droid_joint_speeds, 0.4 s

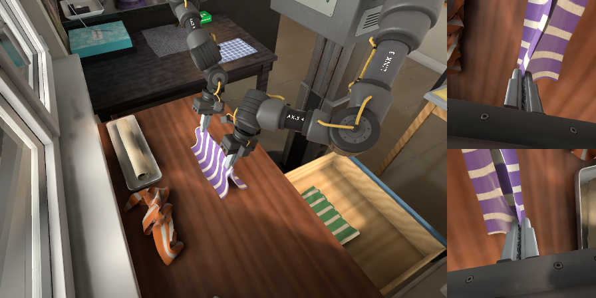R joints 71 9 -112 91 -52 -39 75, 507 -33 929, 36 13 -92, 93 -2 36, 2. L joints 48 27 -71 96 -74 -54 49, 513 168 931, 36 -1 -93, -93 2 -36, 3. Torso joints 940. Camera 783 602 1606, -32 -57 -76, -86 51 -1

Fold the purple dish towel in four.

[0.10, 0.02, 0.01, 0.21, -0.09, -0.28, 0.14, 0.97, 0.16, 0.07, -0.18, 0.24, 0.06, -0.13, 0.19, 0.95, -0.001]
